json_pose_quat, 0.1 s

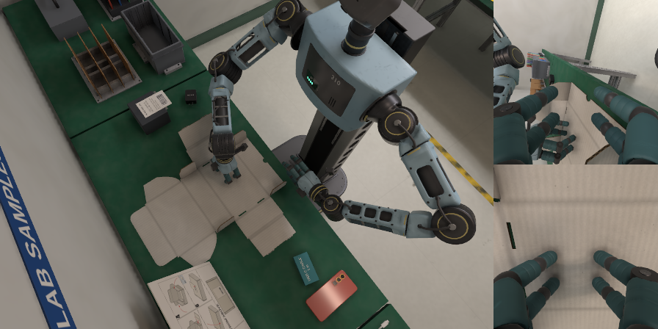R 456 -34 18, 0 0 -100, -4 100 0, 42, tips 19 -29 131, 19 29 131, -19 29 131, -19 -29 131. L 266 97 86, -4 -92 -38, -20 38 -90, 41, tips 19 29 131, 19 -28 131, -19 -28 131, -19 28 131. Base. Camera 663 366 1102, -24 -32 -91, -83 56 2
{"right": {"position": [0.456, -0.034, 0.018], "rotation": [0.001, -0.022, 1.000, 0.002], "gripper": 0.042, "thumb": [0.019, -0.029, 0.131], "index": [0.019, 0.029, 0.131], "middle": [-0.019, 0.029, 0.131], "ring": [-0.019, -0.029, 0.131]}, "left": {"position": [0.266, 0.097, 0.086], "rotation": [0.072, 0.073, -0.828, 0.552], "gripper": 0.041, "thumb": [0.019, 0.029, 0.131], "index": [0.019, -0.028, 0.131], "middle": [-0.019, -0.028, 0.131], "ring": [-0.019, 0.028, 0.131]}, "base": [0.000, 0.000, 0.000]}

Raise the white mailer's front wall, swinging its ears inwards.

{"right": {"position": [0.456, -0.036, 0.008], "rotation": [-0.001, -0.019, 1.000, -0.001], "gripper": 0.040, "thumb": [0.018, -0.027, 0.132], "index": [0.019, 0.029, 0.132], "middle": [-0.019, 0.024, 0.131], "ring": [-0.019, -0.028, 0.132]}, "left": {"position": [0.287, 0.098, 0.078], "rotation": [0.090, 0.086, -0.820, 0.558], "thumb": [0.019, 0.028, 0.131], "index": [0.019, -0.029, 0.131]}}
